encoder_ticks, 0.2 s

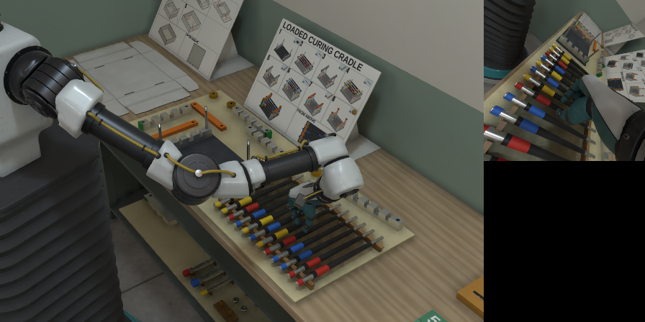R joints 27 56 56 85 -100 -98, 374 -559 63, 0 1 -100, 25 97 0, 7, tips 15 31 125, 15 62 125, 6 43 75, -10 40 67, -21 39 60. Torso joints 348. Base. Camera -645 -1227 1138, 62 52 -59, 64 -77 0
2351,2681,2684,3020,906,929,7,15,31,125,15,62,125,6,43,75,-10,40,67,-21,39,60,348,0,0,2048

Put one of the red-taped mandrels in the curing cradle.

2357,2662,2654,2991,920,905,7,15,31,125,15,62,125,6,43,75,-10,40,67,-21,39,60,348,0,0,2048
